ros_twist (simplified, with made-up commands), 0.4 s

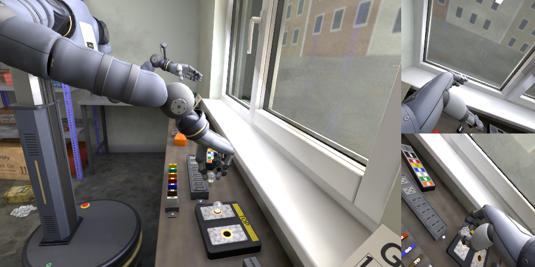R 538 -452 102, -1 0 -100, 95 32 -1, 16, tips 15 29 124, 24 60 125, 6 60 125, -10 43 56, -22 41 51. L 526 211 293, 45 -74 -50, -88 -46 -11, 96, tips 15 12 123, 21 -106 124, 4 -106 125, -13 -107 122, -28 -104 102. Camera 442 -927 376, 12 94 -32, 99 -11 5

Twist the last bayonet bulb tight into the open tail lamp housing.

right_twist: {linear: {x: 0.032, y: -0.221, z: -0.011}, angular: {x: -0.01, y: 0.01, z: 0.02}}
right_gripper: {position: 0.001}
right_thumb: {thumb_x: 0.000, thumb_y: 0.000, thumb_z: 0.000}
right_index: {index_x: 0.000, index_y: 0.000, index_z: 0.000}
right_middle: {middle_x: 0.000, middle_y: 0.000, middle_z: 0.000}
right_ring: {ring_x: 0.000, ring_y: 0.000, ring_z: 0.000}
right_little: {little_x: 0.000, little_y: 0.000, little_z: 0.000}
left_twist: {linear: {x: 0.000, y: 0.000, z: 0.000}, angular: {x: 0.00, y: 0.00, z: 0.00}}
left_gripper: {position: 0.096}
left_thumb: {thumb_x: 0.000, thumb_y: 0.000, thumb_z: 0.000}
left_index: {index_x: 0.000, index_y: 0.000, index_z: 0.000}
left_middle: {middle_x: 0.000, middle_y: 0.000, middle_z: 0.000}
left_ring: {ring_x: 0.000, ring_y: 0.000, ring_z: 0.000}
left_little: {little_x: 0.000, little_y: 0.000, little_z: 0.000}
